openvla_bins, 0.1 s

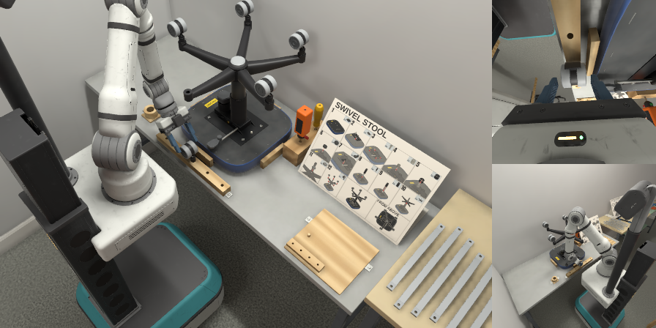R -210 -71 1566, 40 83 39, 71 -55 44, 64. Base. Camera 1965, 0 -62 -79

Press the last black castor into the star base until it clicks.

131 133 130 128 128 128 149 128 128 128
